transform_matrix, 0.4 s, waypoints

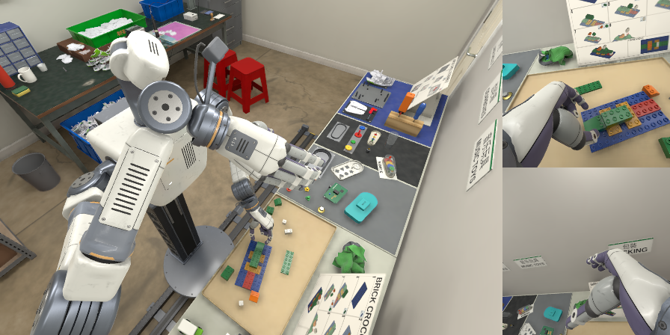R 485 6 724, 21 76 -62, 97 -24 4, 96, tips 15 -12 123, 21 106 124, 4 106 125, -13 107 122, -28 104 102. L 386 78 82, 12 -42 -90, -96 -29 2, 25, tips 15 -19 124, 15 -75 125, 6 -44 73, -10 -40 64, -22 -40 57. Base. Camera 610 -297 1052, -37 53 -77, 82 57 0
right matrix: 0.115 0.971 0.210 0.485 0.611 -0.236 0.756 0.006 0.783 0.041 -0.621 0.724; gripper: 0.096; thumb: 0.015 -0.012 0.123; index: 0.021 0.106 0.124; middle: 0.004 0.106 0.125; ring: -0.013 0.107 0.122; little: -0.028 0.104 0.102
left matrix: 0.271 -0.956 0.115 0.386 -0.857 -0.294 -0.423 0.078 0.438 0.016 -0.899 0.082; gripper: 0.025; thumb: 0.015 -0.019 0.124; index: 0.015 -0.075 0.125; middle: 0.006 -0.044 0.073; ring: -0.010 -0.040 0.064; little: -0.022 -0.040 0.057
base: 0.000 0.000 0.000

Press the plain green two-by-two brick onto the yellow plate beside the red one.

right matrix: 0.115 0.971 0.210 0.485 0.612 -0.236 0.755 0.006 0.783 0.041 -0.621 0.724
left matrix: 0.264 -0.960 0.097 0.353 -0.881 -0.281 -0.382 0.175 0.394 0.015 -0.919 0.083; gripper: 0.026; index: 0.016 -0.075 0.125; ring: -0.010 -0.040 0.065; little: -0.021 -0.040 0.058
